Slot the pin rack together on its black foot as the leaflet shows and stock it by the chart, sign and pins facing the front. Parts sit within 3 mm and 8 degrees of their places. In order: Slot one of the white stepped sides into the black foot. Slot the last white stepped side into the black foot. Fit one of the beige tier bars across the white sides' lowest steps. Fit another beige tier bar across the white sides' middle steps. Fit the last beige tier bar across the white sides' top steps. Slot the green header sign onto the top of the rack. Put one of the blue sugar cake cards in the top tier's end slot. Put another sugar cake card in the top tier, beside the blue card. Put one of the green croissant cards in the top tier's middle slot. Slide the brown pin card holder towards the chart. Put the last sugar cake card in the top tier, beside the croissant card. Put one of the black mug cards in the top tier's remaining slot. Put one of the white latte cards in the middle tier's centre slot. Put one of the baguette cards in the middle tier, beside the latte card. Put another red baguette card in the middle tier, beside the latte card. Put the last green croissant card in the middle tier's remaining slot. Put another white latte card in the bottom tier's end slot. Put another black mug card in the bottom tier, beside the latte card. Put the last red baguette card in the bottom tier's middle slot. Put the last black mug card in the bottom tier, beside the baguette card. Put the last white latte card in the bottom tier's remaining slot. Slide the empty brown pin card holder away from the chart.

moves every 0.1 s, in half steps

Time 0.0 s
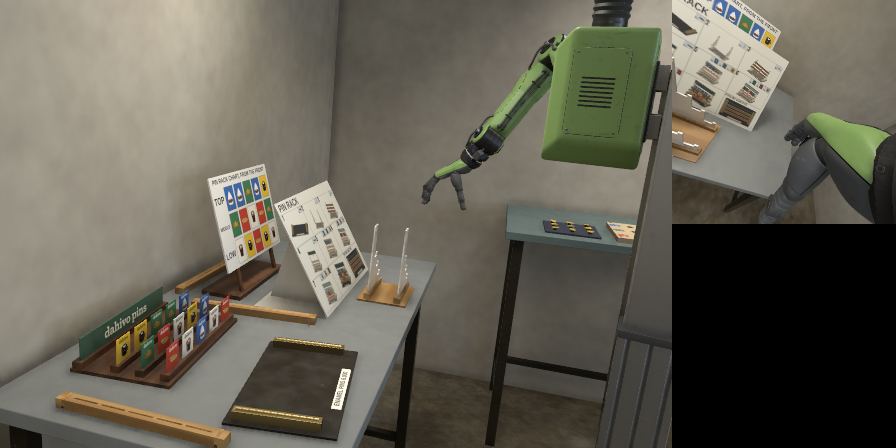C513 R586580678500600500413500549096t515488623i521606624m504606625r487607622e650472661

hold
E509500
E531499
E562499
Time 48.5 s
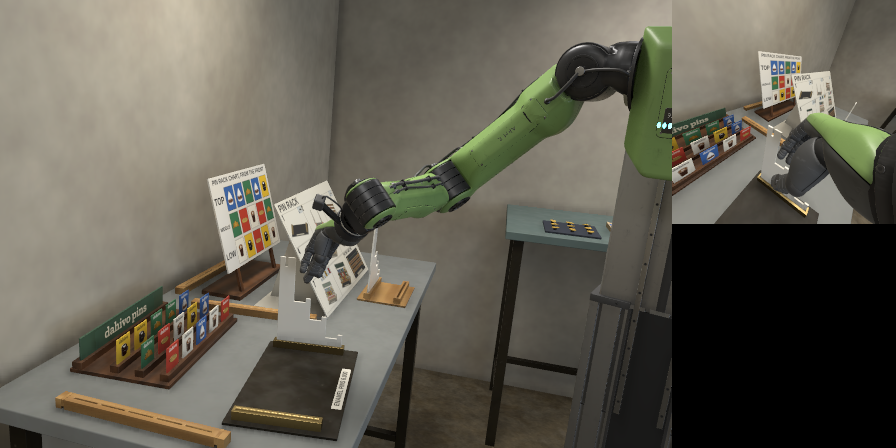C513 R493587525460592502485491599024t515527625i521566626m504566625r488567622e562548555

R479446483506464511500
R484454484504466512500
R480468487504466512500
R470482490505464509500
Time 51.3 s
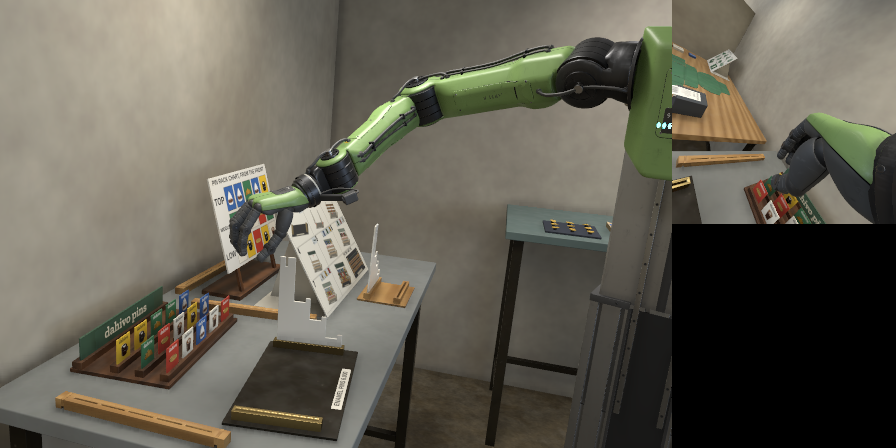C513 R468575508466592481420461455024t515527625i521566626m504566625r488567622e548506576

R500500498500498500500
R500500500
hold
hold
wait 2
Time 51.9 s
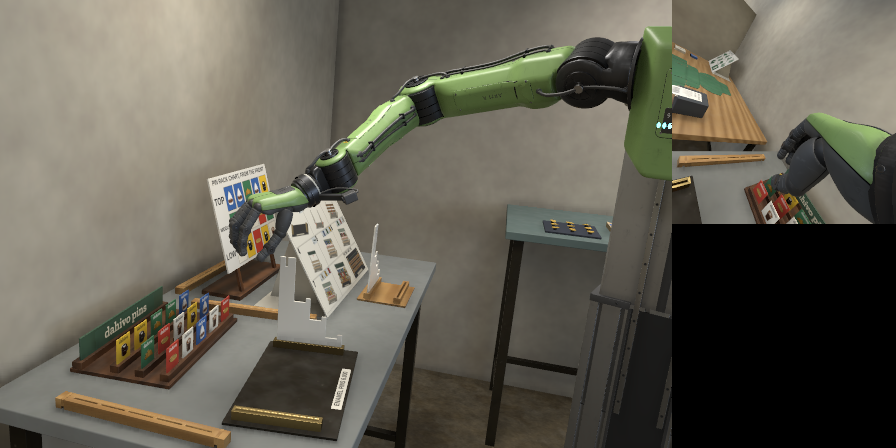C513 R468575508466592481420461454024t515527625i521566626m504566625r488567622e548506576

R503498495506486501500
R505496493511472505500
R507496493513466504500
R507496495510472503500
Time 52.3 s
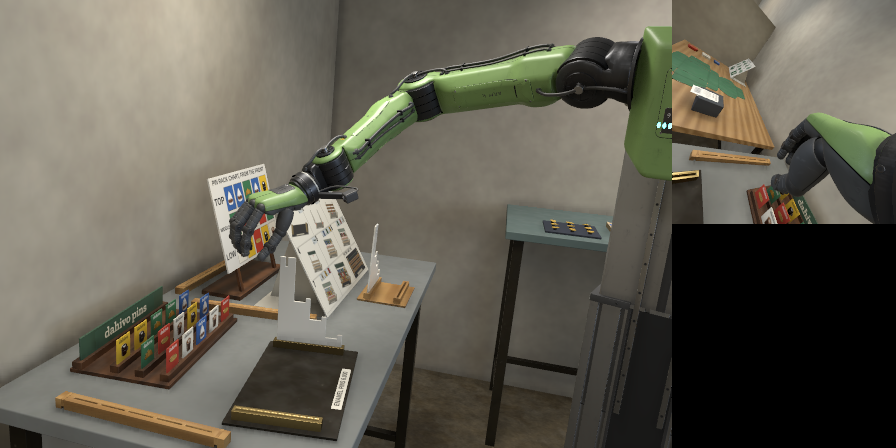C513 R469574506467592481430462439024t515527625i521566626m504566625r488567622e547503575

R509496495510470503500
R510496497510474503500
hold
hold
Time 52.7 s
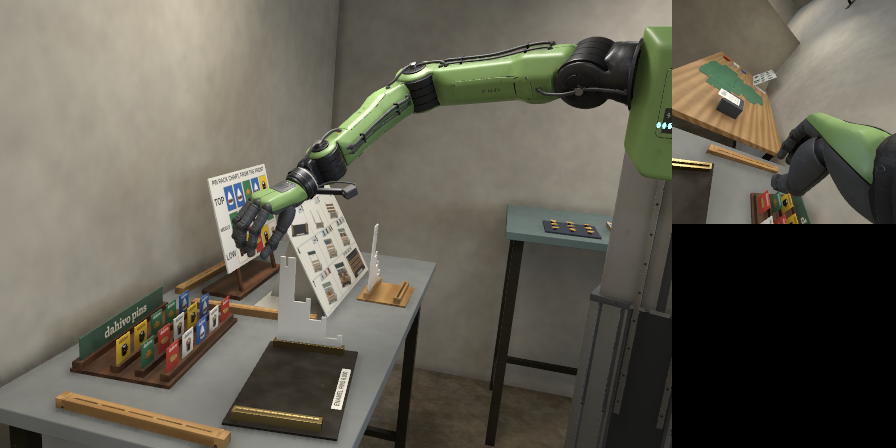C513 R471574506468593482442466426024t515527625i521566626m504566625r488567622e546499574

R500500500500500500500
hold
R502500498500498498500
R511500494499492492500
R521498493498486486500
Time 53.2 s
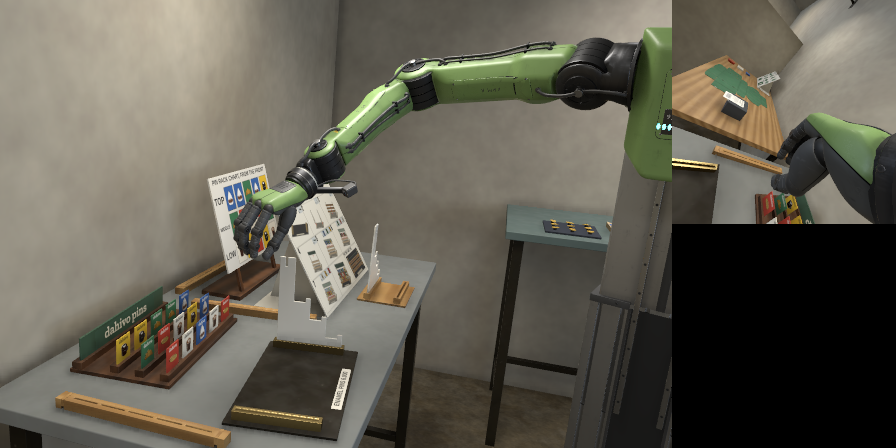C513 R472574505473594480443468424024t515527625i521566626m504566625r488567622e545497573

R527492492500478484500
R529490492500472484500
R525484492500468488500
R520480495501466494500
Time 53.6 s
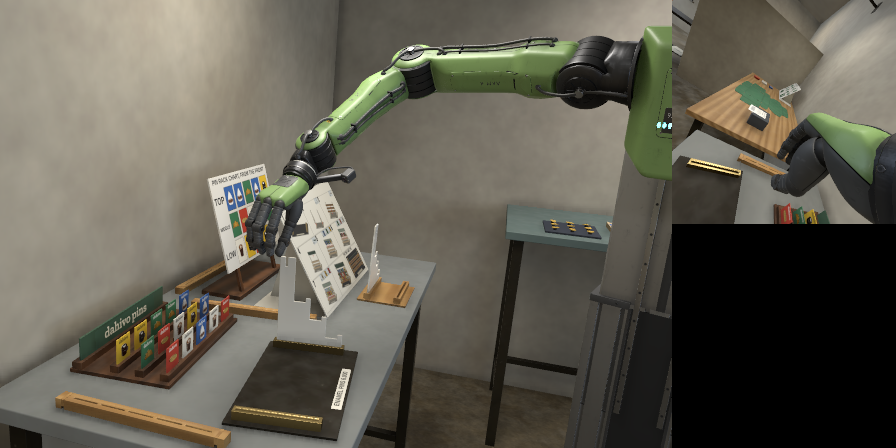C513 R478571503487596476458472413024t515527625i521566626m504566625r488567622e542491570

R516476498502466500500
R514474500500466502500
R514472500499466504500
R514470502499466504500
